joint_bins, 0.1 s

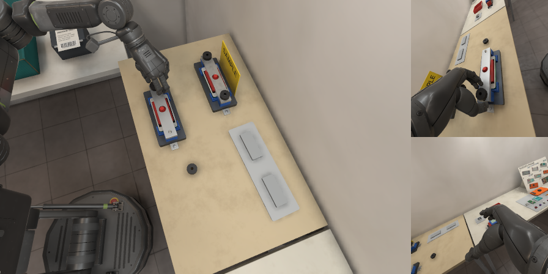R joints 118 78 -54 137 -91 77 -71, 385 -201 1164, 39 70 -60, 89 -44 7, 96, tips 15 -12 123, 21 106 124, 4 106 125, -13 107 122, -28 104 102. L joints 78 96 -62 100 119 -70 -45, 403 464 914, 0 0 -100, -69 72 0, 41, tips 15 -19 124, 24 -75 125, 7 -75 125, -10 -40 66, -22 -39 59. Torso joints 185. Camera 525 40 1525, 5 37 -93, 100 -6 3

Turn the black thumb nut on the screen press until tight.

128 128 128 128 128 128 128 255 128 128 128 128 128 128 128 128 128 128 128 128 128 128 128 133 133 124 139 110 137 164 110 128 128 128 128 128 128 128 128 128 128 128 128 128 128 128 128
